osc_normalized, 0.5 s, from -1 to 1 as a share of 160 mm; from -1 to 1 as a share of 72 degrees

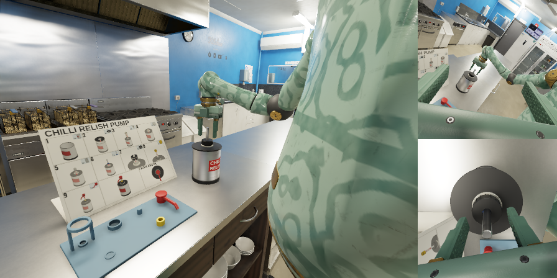R 398 -497 210, 0 0 -100, -99 16 0, 58. L 477 139 557, -2 -100 -7, -94 -1 34, 110. Base. Camera 165 282 422, 27 -92 -28, -96 -29 3

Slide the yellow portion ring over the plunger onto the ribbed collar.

[-0.001, -0.001, 0.033, -0.001, -0.004, 0.758, -0.05, 0.000, 0.000, 0.000, 0.000, 0.000, 0.000, -1.00, 0.000, 0.000, 0.000]
